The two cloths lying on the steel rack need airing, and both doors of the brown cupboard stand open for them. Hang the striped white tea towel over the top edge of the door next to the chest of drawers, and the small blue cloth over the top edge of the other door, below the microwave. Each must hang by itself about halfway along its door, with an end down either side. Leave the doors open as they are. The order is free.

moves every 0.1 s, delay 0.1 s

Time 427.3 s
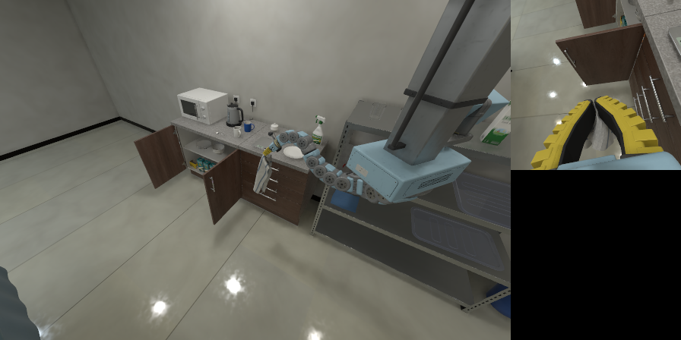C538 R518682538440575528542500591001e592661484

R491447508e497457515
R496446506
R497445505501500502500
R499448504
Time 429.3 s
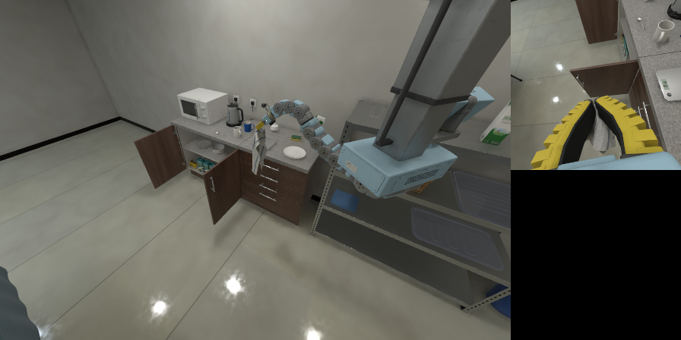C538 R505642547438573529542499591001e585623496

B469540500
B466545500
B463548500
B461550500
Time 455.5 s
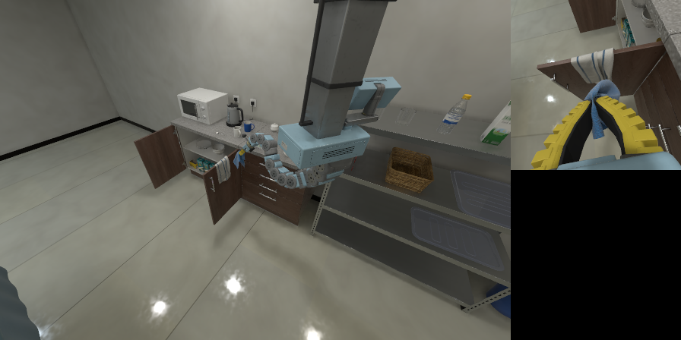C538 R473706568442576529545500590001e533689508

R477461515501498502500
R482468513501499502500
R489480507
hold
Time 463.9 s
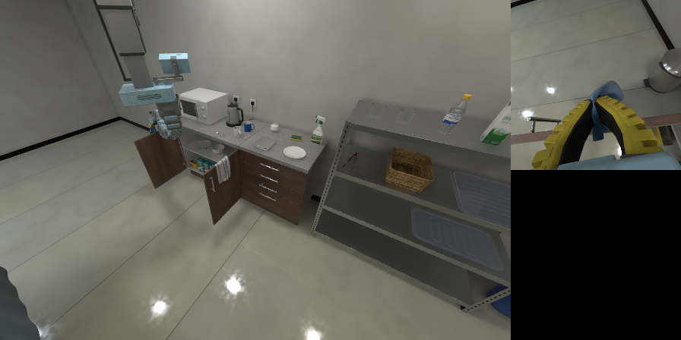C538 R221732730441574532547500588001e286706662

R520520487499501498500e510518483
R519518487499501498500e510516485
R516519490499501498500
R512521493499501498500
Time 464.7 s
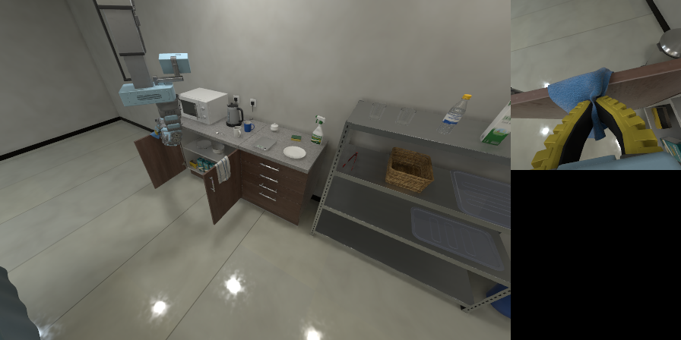C538 R232749723445578531549500587001e291716654

R499511499500500499500
R499503499
hold
hold
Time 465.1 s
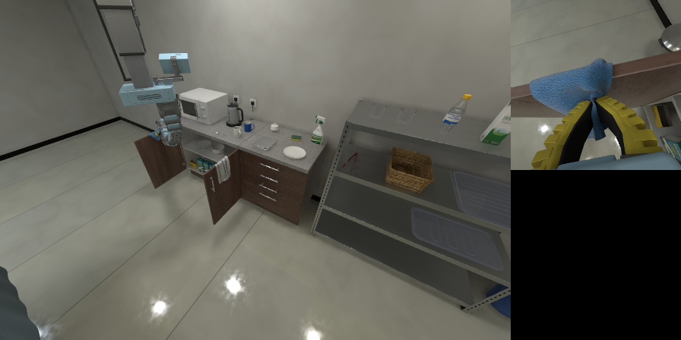C538 R232753723446579531549500587001e291718654

hold
hold
hold
R499500499
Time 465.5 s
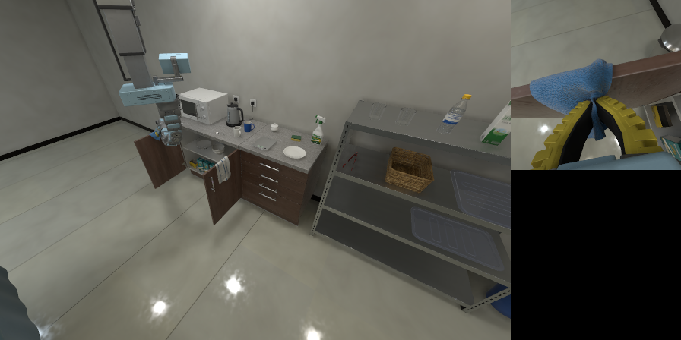C538 R232753723446579531549500587001e291718654

hold
hold
hold
R500500500500500500532
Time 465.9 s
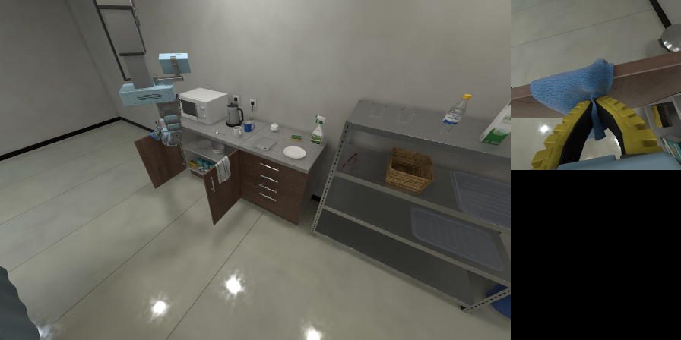C538 R231753723446579531549500587001e291718654

hold
hold
hold
R501499500500500500516
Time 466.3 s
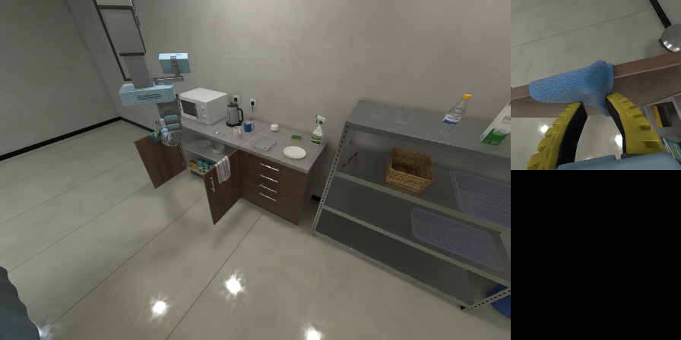C538 R231753723446579531549500587033e291718654

R507498496
R514498491500501500527
R520497487500501501500
R523494485500502501524e513508485
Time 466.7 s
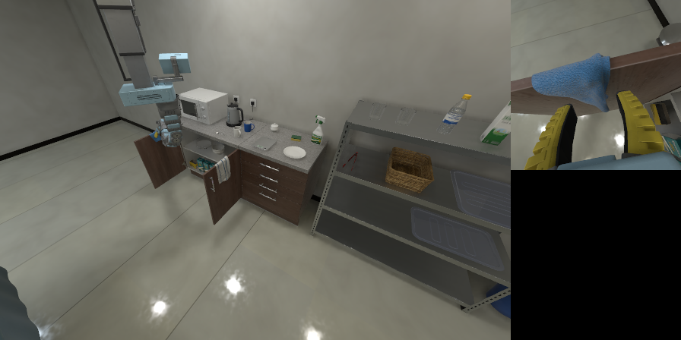C538 R237752719446578532550500586073e293720649

R524490486500502501500
R523485486500501502505
R524479485501501502500
R525470485502502502503
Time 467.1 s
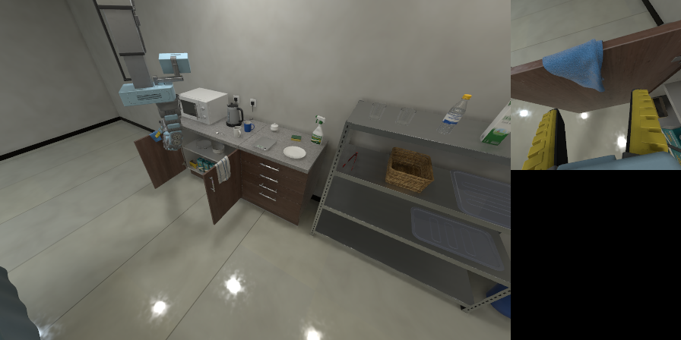C538 R248744713444576534552500585089e299721642

R523469485501502502500
R519472488500501502500
R511483493500500501500
R504493499
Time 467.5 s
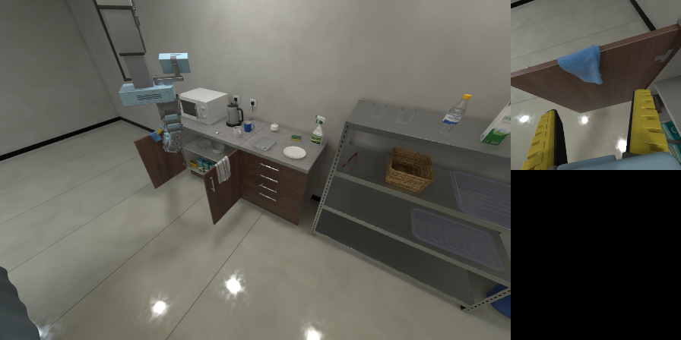C538 R256733708443573537554500584092e301719638

R500500500499500500500
R500500500
hold
hold
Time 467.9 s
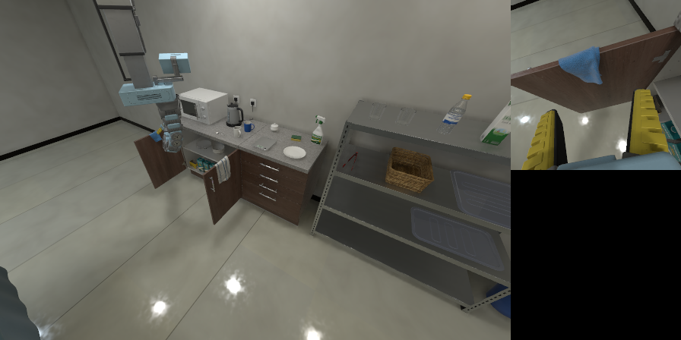C538 R256733707443573537554500584092e301718638

hold
hold
hold
hold
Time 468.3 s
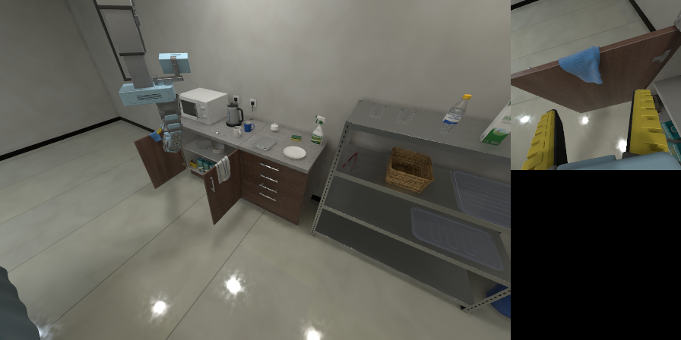C538 R256733707443573537554500584092e301718638

hold
hold
hold
hold
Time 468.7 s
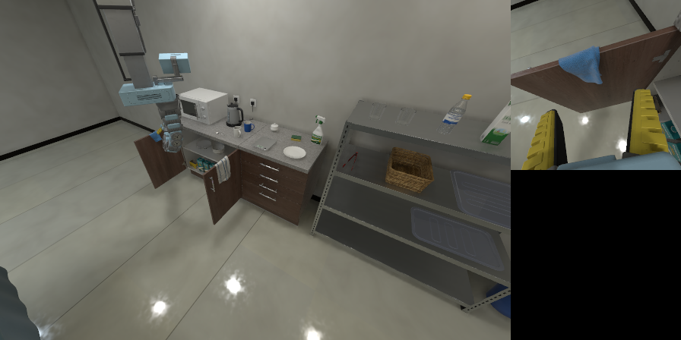C538 R256733707443573537554500584092e301718638

done
